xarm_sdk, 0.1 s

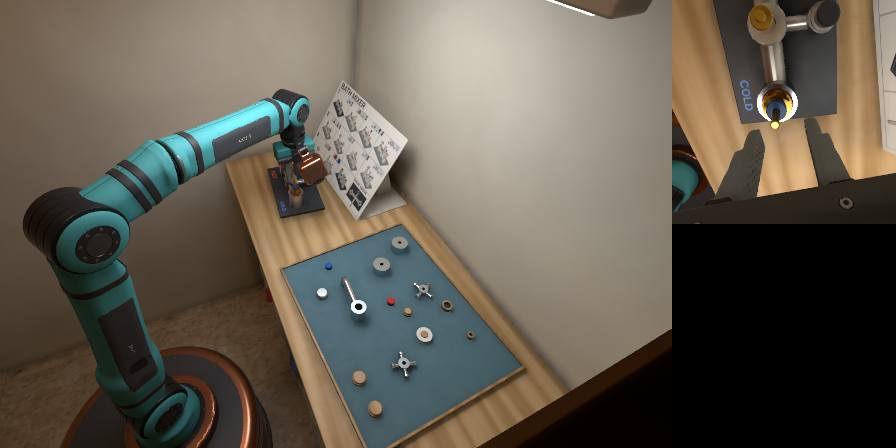R 702 151 137, 0 0 -100, 95 -32 0, 38. Camera 214 -563 825, 46 51 -73, 74 -67 0
arm.set_servo_cartesian([702.1, 151.1, 136.8, 179.8, -0.2, 71.1])
arm.set_gripper_position(291)

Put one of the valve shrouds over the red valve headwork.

arm.set_servo_cartesian([719.1, 96.9, 150.2, 179.8, -0.3, 77.6])
arm.set_gripper_position(314)
